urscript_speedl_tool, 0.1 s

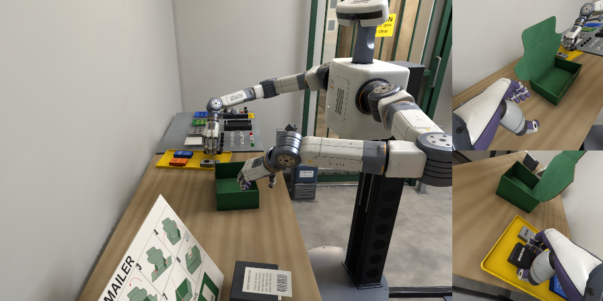R -76 633 1392, 0 100 0, -16 0 -99, 43, tips 16 17 124, 21 75 125, 4 75 125, -12 75 122, -27 70 109. L 90 496 836, 16 91 39, 92 1 -40, 54, tips 15 -12 124, 21 -82 126, 4 -82 126, -13 -82 121, -28 -84 109. Base. Camera 1528, -1 42 91, 100 3 0

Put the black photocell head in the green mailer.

speedl(in_tool([0.061, 0.035, -0.154, 0.01, -0.01, 0.61]), a=5) # right
rq_move(180) # right
set_thumb([0.000, 0.000, 0.000]) # right
set_index([0.000, 0.000, 0.000]) # right
set_middle([0.000, 0.000, 0.000]) # right
set_ring([0.000, 0.000, 0.000]) # right
set_little([0.000, 0.000, 0.000]) # right
speedl(in_tool([0.000, 0.000, 0.000, 0.00, 0.00, 0.00]), a=5) # left
rq_move(110) # left
set_thumb([0.000, 0.000, 0.000]) # left
set_index([0.000, 0.000, 0.000]) # left
set_middle([0.000, 0.000, 0.000]) # left
set_ring([0.000, 0.000, 0.000]) # left
set_little([0.000, 0.000, 0.000]) # left
set_base([0.000, 0.000, 0.00])
